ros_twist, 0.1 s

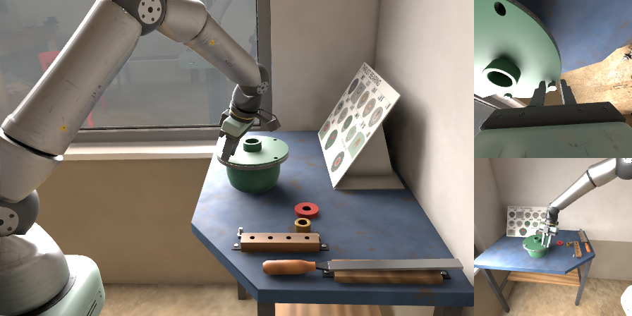R 504 -307 128, 19 34 -92, -94 35 -7, 29. Camera -461 -428 553, 91 9 -41, 8 -100 -5

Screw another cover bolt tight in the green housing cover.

twist: {linear: {x: 0.006, y: 0.015, z: -0.001}, angular: {x: -0.97, y: 0.35, z: 0.85}}
gripper: {position: 0.029}
